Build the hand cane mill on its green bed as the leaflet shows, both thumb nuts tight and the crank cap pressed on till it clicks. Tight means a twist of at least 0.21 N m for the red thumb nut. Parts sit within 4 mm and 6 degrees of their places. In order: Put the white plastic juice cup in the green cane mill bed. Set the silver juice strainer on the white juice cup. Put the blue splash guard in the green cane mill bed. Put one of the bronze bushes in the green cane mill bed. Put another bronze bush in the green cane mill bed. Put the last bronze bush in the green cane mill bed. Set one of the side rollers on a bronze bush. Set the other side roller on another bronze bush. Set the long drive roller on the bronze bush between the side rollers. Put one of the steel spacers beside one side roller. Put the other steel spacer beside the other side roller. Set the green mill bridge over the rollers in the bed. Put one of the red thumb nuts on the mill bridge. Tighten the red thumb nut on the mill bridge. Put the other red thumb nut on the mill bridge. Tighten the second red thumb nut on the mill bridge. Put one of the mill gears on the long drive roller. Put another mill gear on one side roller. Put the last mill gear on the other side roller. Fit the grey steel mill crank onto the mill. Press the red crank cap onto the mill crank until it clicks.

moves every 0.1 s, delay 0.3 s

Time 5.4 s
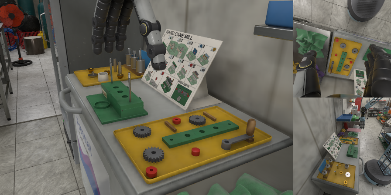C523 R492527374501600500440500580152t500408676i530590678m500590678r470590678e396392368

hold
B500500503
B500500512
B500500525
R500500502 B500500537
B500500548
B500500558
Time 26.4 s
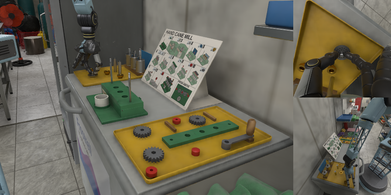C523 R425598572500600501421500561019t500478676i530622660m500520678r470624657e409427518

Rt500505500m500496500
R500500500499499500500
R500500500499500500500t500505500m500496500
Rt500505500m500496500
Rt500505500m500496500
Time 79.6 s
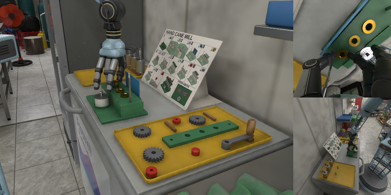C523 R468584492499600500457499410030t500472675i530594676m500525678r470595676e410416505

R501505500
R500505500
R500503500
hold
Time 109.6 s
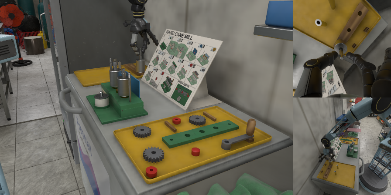C523 R493571579504600507556492582025t500475676i530624657m500523678r470625657e415434520

Rt500501500m500499500
Rt500505500m500496500
hold
Rt500504500m500496500
Rt500504500m500495500
Rt500504500
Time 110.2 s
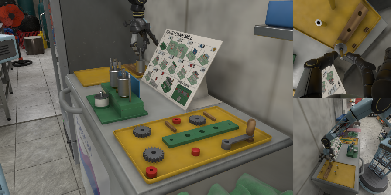C523 R493571579504600507556492582020t500477676i530624657m500521678r470625657e415433519

Rt500504500m500495500
Rt500499500m500495500
Rm500495500
Rt500505498m500494497r500499501
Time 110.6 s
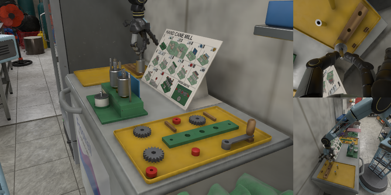C523 R493571579504600507556492582011t500481676i530624657m500516678r470625657e415433519

R500498500t500516494i500494505m500481491r500494505
R500490500t500525489i500493506m500469482r500493506
R500480500t500526488i500492506m500466480r500492506
R500467500i500492506m500465479r500492506
R499456499i500492506m500464479r500492506
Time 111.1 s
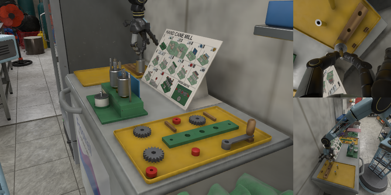C523 R493571579504600507556492582006t500483676i530621659m500512678r470621660e415433519

R499447496i500492505r500492505
R499445492i500492505r500492505
R497453484i500492505r500492505
R495466475499499500500i500492505r500492505e487477483
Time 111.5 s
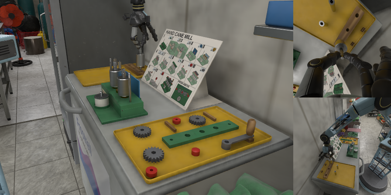C523 R493557579505600507556492583005t500484675i530612667m500512678r470612667e410425515

R494477465499498501500i500492504r500492504e488477480
R492483456500498501500i500493503r500493503
R491485447500498500500i500494503r500495502
R489486441500498500500
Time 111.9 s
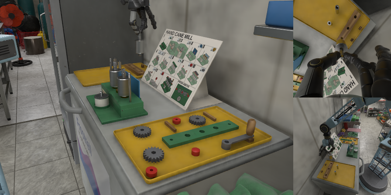C523 R491540571505600507555492583005t500484675i530602673m500512678r470602673e405415507

R488485439499497500500
R488485438499497501500
R488486438499497501500
R488486438
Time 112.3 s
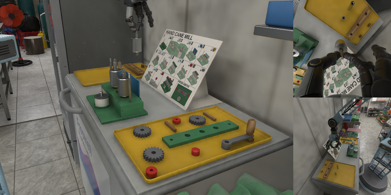C523 R487535549505600508552491585005t500484675i530595676m500512678r470596675e400402492

R489486438499498501500
R489486438499497501500
R489490438499497500500
R489493439500498500500
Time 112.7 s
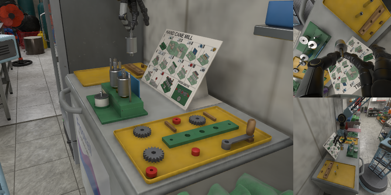C523 R483531526504600507550491586005t500484675i530595677m500512678r470596676e395395480

R489496443500498501500
R491497449499498501500
R492497459499498501500
R494499469
